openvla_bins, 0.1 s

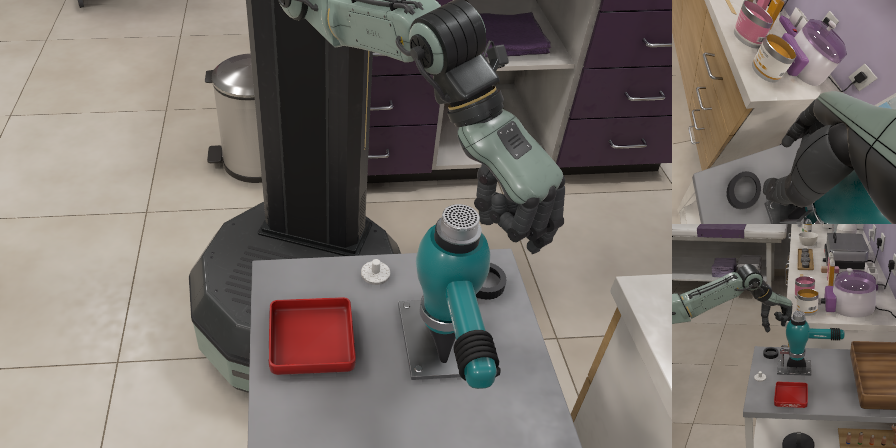R 228 5 901, 0 73 68, 70 49 -52, 34, tips 20 20 149, 19 92 150, 8 53 89, -14 48 79. Base. Camera 747, 0 -73 -68

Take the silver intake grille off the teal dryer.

128 121 112 128 139 140 73 128 129 129 128 130 128 128 128 128 128 128 128 128 128 128
